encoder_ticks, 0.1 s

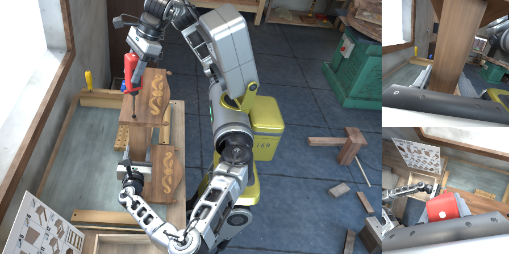R joints 142 5 -85 69 -57 98 -137, 372 56 610, 32 19 -93, 48 -88 -1, 42. L joints 77 64 -104 117 9 38 58, 352 57 297, -2 -100 -1, -100 2 0, 60. Torso joints 466. Base. Camera 282 883 1166, -9 -74 -67, -99 2 11
3661,2109,1079,2831,1398,3161,494,42,2925,2773,864,3381,2148,2485,2702,60,466,0,0,2048

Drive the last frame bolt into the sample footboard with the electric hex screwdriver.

3652,2109,1073,2847,1395,3153,500,32,2928,2771,862,3376,2146,2493,2708,49,465,0,0,2048
